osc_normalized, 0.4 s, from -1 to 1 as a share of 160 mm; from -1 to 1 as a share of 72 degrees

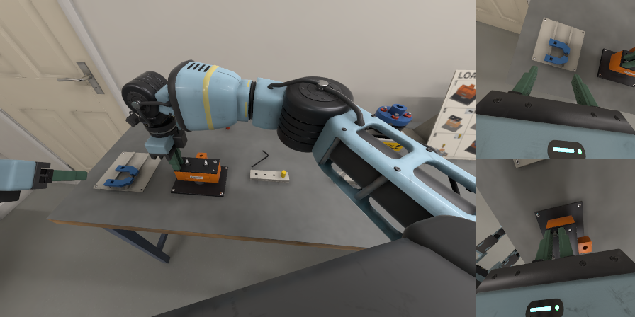R 537 82 93, -1 1 -100, 95 -31 -1, 13. L 497 313 158, 57 -15 -81, -26 -97 -1, 66. Base. Head -14 47. Camera 192 -19 447, 66 -16 -73, -24 -97 0

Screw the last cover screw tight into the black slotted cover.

[0.001, -0.002, -0.001, 0.004, -0.005, 0.621, 0.76, 0.000, 0.000, 0.000, 0.000, 0.000, 0.000, -0.20, 0.000, 0.000, 0.000, 0.000, 0.000]
